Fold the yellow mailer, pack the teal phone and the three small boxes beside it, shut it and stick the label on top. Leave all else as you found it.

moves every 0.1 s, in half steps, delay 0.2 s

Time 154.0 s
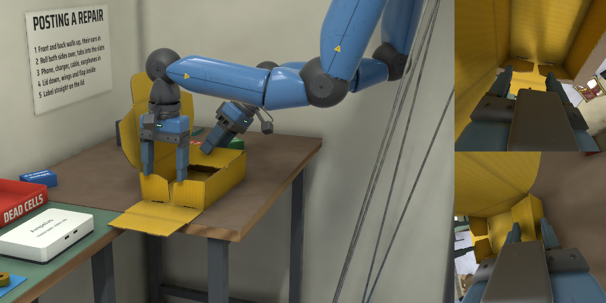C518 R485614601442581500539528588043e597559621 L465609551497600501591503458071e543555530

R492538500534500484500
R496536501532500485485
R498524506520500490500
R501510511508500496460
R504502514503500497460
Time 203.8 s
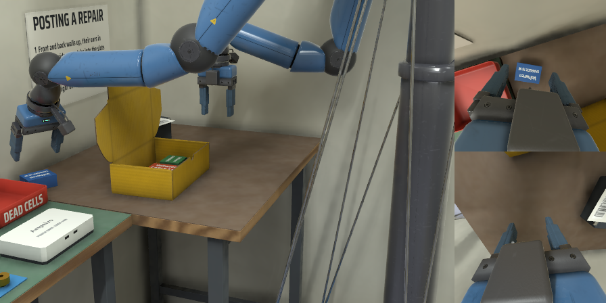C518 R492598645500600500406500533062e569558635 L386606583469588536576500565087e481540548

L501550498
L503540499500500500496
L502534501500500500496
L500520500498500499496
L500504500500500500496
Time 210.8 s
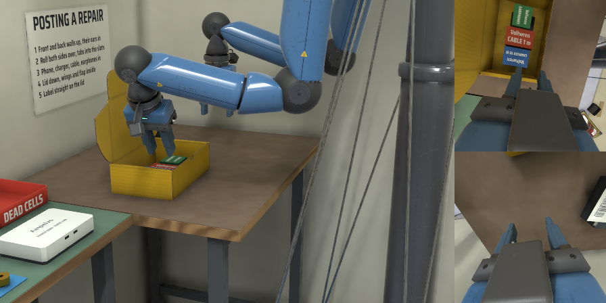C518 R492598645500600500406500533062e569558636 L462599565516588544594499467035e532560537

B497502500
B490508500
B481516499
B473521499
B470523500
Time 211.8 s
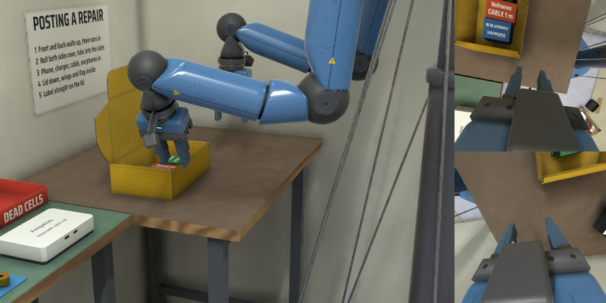C518 R501598625500600501406499533062e578558616 L471599546516588545594500467035e540560518

hold
hold
hold
hold
hold
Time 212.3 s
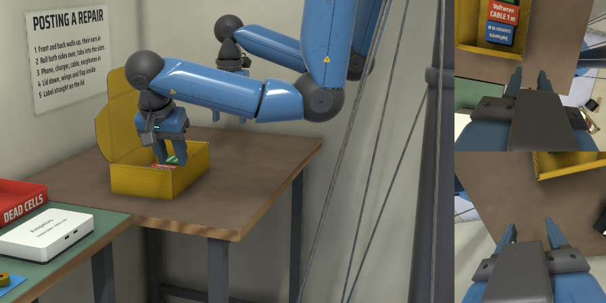C518 R500598627500600500406500533062e577558617 L470599548516588544594499467035e540560519

hold
hold
R459482518481502507486 L455484503506496500500
R420462534464504514473 L411466502513494498500
R403456541458504514500 L394460503516494497500
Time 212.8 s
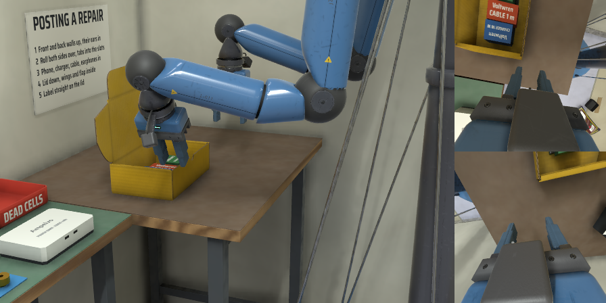C518 R497597629498600494406500534062e574557618 L467598548516587546595500468035e536559519

R400460540458502514500 L393460506514494496500
R400458538457500516500 L396458511514496496500
R404454531457500516500 L402452518514500496500
R405454516457498516500 L413446529509504497500
R407458502461496517500 L425448539507508498500
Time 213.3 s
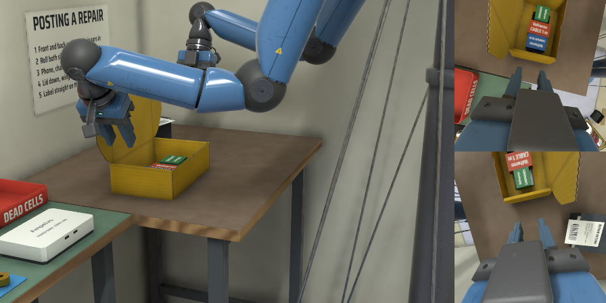C518 R467584639483586451406501535035e551547634 L435585551518579559596500471035e507551518

R442474499477498512500 L456468528504506499500
R482490498492500504500
R501500496
L504496499502500501500
L503498499
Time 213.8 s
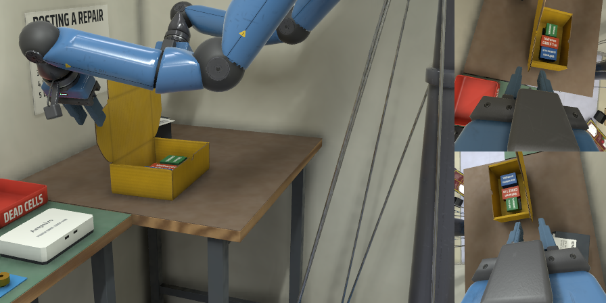C518 R457579639479576439406500533035e541538640 L427579556521577561594500467035e495545520

hold
hold
hold
L500500500
R501500498
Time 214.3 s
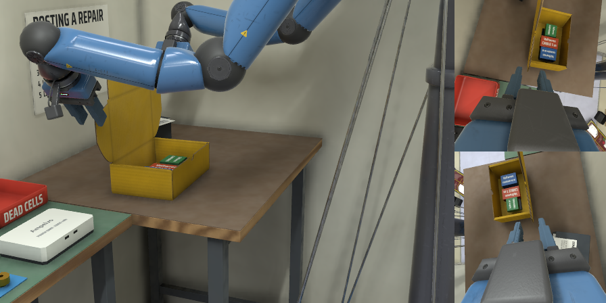C518 R456579639479577439406500533035e541538640 L427579556521576561594500467035e494545519

hold
hold
L498500499
hold
R497512491500500500491 L503512509500500500491
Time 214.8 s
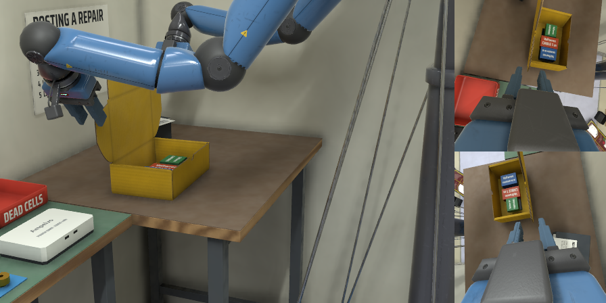C518 R456580639479577439406500533035e541538640 L427579556521576561594500467035e494544519

R491532474 L509532526
R490542465500500500465 L513542533500500500465
R491538470 L511538531
R494526479 L506526521
R496512492 L507522511
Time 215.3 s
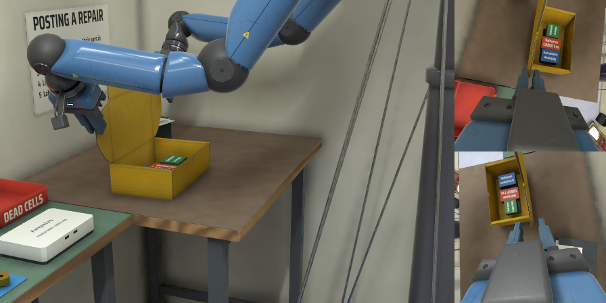C518 R454588632479577439406500533014e540539637 L429586562521576561594501467003e496546522

hold
hold
hold
hold
hold
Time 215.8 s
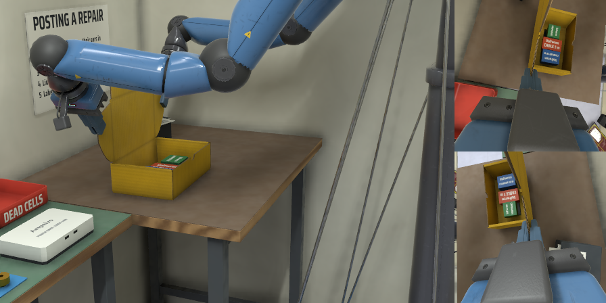C518 R454588632479577439406500533007e540539637 L429586562521576561594501467002e496545522

R501504498500516500500 L510522507496484499500
R506504495500532500500 L515522507496468499500
R513504492500544500500 L521522507498456499500
R514504488499550497500 L523522507498448499500
R512504487499554497500 L522522509497444497500
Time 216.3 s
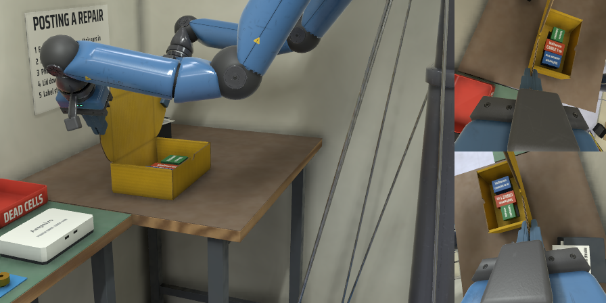C518 R456588631466577446415499552007e550546633 L431586561508576564599501487002e506551521

R509504486500556500500 L521522513497444495500
R507504483500554500500 L519522514497444497500
R506504481498554499500 L519522514497446497500
R507504479499554502500 L521522515501446498500
R509506478500552506500 L521524515502446501500
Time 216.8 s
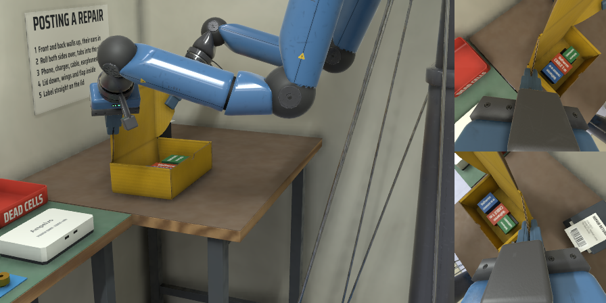C518 R460588627441576473457499590007e568556623 L438586563470575559590502543002e530558520

R507506477500552508500 L521524515501448503500
R505506476500550508500 L519524514504450501500
R503508478500548508500 L515524513504452501500
R500508479499546510500 L513524512504454501500
R500508479499542510500 L511524512506458502500
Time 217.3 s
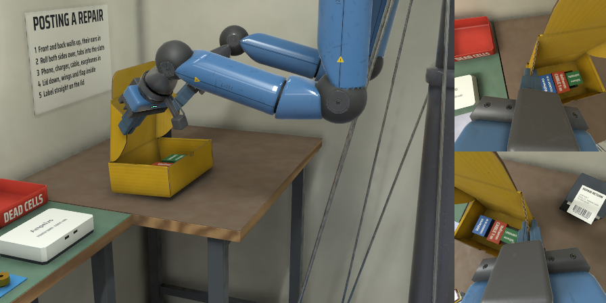C518 R463589622430571502500497600007e582559616 L443587566443569543563503578002e551559517

R500510479498540512500 L510524509507460504500
R500510481497536516500 L510526507506462506500
R503512484498530520500 L511526505508468509500
R507518490504518526500 L513530500509482519500
R513522492509506532500 L514534494508494528500
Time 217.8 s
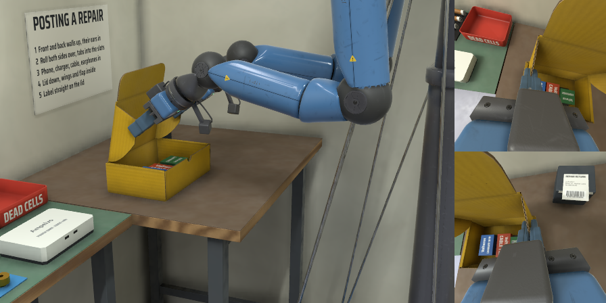C518 R464591617425560528536501593007e587559614 L447589568423559526531498595002e559558510

R514522494510500528500 L515532492507498525500
R512518495507500523500 L510524495504498520500
R509516497506500521500 L508520496504498520500
R509516497508500521500 L508520496502498520500
R509516499507500519500 L507518498502498520500
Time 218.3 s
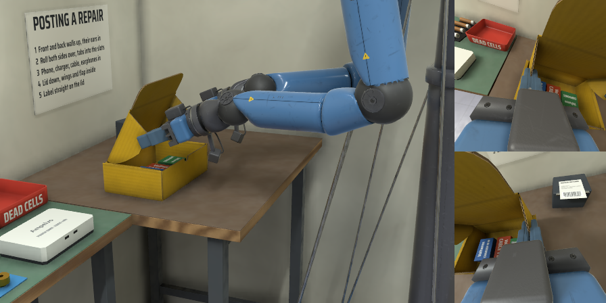C518 R468596615413536534537503593007e595560615 L451595567411535529529495596002e565556504

R507516498505500516500 L505516497502498520500
R507518498505500516500 L505516497502498520500
R507518498505500518500 L503516499502496520500
R507514498502500513511 L502512501502498515500
hold
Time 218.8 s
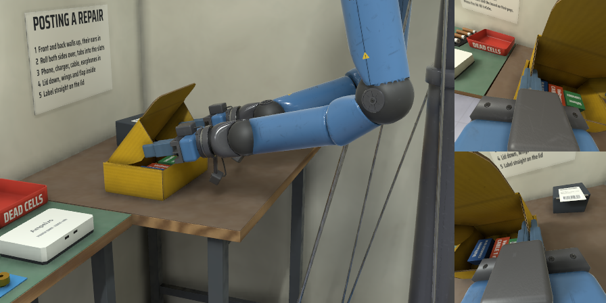C518 R470600615408516536537503593007e594560615 L453600566406517530530495595003e564556503

hold
hold
hold
hold
hold
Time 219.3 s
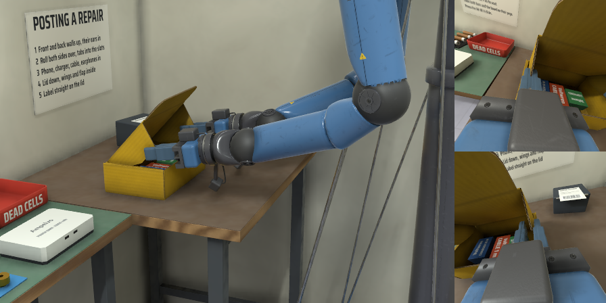C518 R470601614408514536537504593018e594560615 L453601566406515530530496595002e564556503

hold
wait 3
R500498500
hold
hold
R533496489
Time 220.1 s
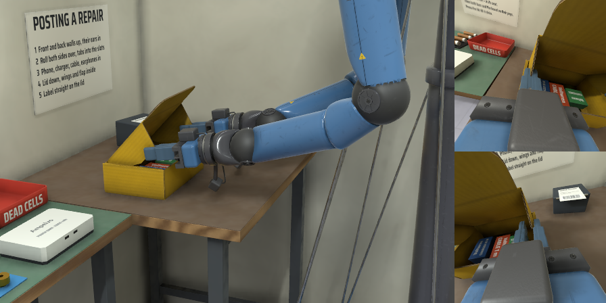C518 R470600614408514536537504593018e594560615 L453601566406515530530496595002e564556503

R562490477503500499506
R559480479509496490500
R540472487516492482512
R523466493521490479500
R514458496522490477506
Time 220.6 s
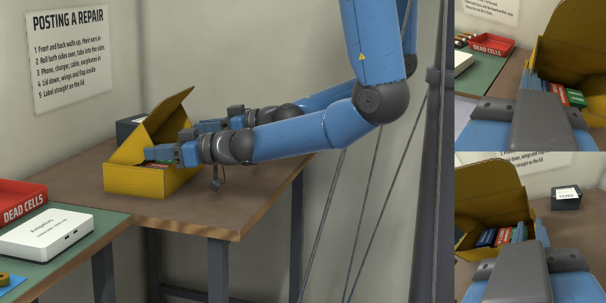C518 R483596610408520534533492594030e605559620 L453601566406515530530496595002e564556503

R506452495522490477500
R502448494523490480506
R498448493526490479500
R493446489526490477507
R487444488525488474500
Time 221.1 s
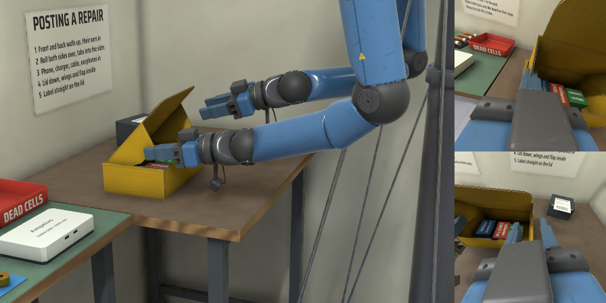C518 R484583609410531531521469593042e610558622 L453601566406515530530496595002e564556503

R484444484525486472500
R479444481529484469500
R475448480532482466500
R467454477532478464500
R462460475533474462500
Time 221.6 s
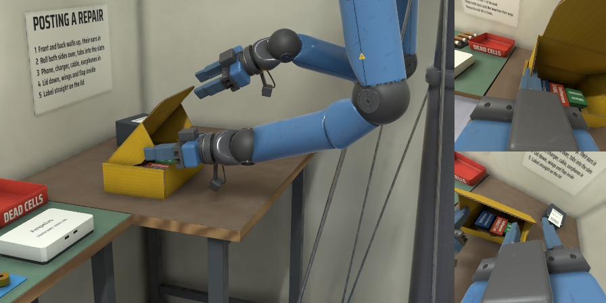C518 R479568604417548529496443582049e599559617 L453601566406515530530496595002e564556503

R458470474533470460500
R455482476532468458500
R457496478530464459500
R458510481529462461500
R460522479527460462500
